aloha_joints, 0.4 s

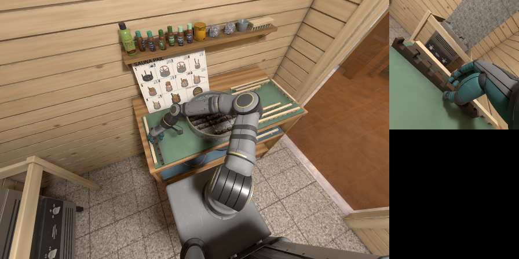R joints 47 74 64 105 -22 34 -80, 437 175 36, -1 20 -98, -1 98 20, 19, tips 13 23 104, 20 55 106, 6 55 105. Torso joints 521. Base. Head -22 56. Camera 5 132 721, 51 -21 -83, -37 -93 0
[0.819, 1.291, 1.121, 1.839, -0.388, 0.591, -1.396, 0.24, 0.013, 0.023, 0.104, 0.020, 0.055, 0.106, 0.006, 0.055, 0.105, 0.521, 0.000, 0.000, 0.000, -0.383, 0.983]

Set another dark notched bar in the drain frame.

[0.818, 1.291, 1.120, 1.839, -0.389, 0.591, -1.395, 0.11, 0.013, 0.028, 0.104, 0.020, 0.049, 0.106, 0.006, 0.050, 0.105, 0.521, 0.000, 0.000, 0.000, -0.383, 0.983]
